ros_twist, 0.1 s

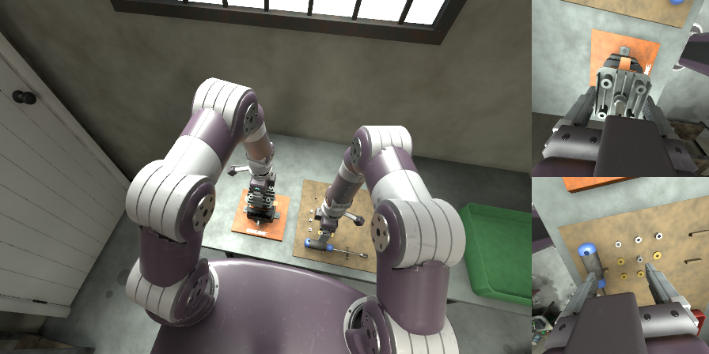R 387 -118 876, 0 0 -100, 100 0 0, 84. L 422 118 977, -1 0 -100, -100 0 1, 80. Base. Camera 12 15 1721, 54 11 -84, 21 -98 0

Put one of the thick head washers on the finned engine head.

right_twist: {linear: {x: 0.000, y: 0.000, z: 0.000}, angular: {x: 0.00, y: 0.00, z: 0.00}}
right_gripper: {position: 0.084}
left_twist: {linear: {x: 0.000, y: 0.000, z: -0.079}, angular: {x: 0.00, y: 0.00, z: 0.00}}
left_gripper: {position: 0.070}
cmd_vel: {linear: {x: 0.000, y: 0.000}, angular: {z: 0.00}}
